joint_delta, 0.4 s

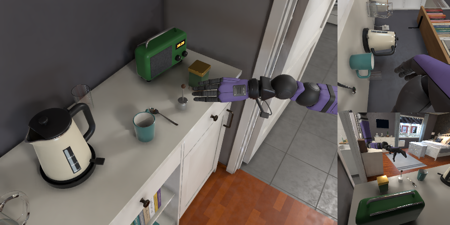R joints -26 1 104 -1 -28 -49, 536 248 165, 82 -9 -56, 36 85 38, 93, tips 15 -10 122, 21 103 119, 4 105 123, -13 105 119, -28 102 98. Torso joints 566. Base. Camera 253 877 800, 40 -56 -73, -82 -58 0

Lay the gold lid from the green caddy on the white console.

R739532473185478491500t500500500i500500500r500500500 B500500500
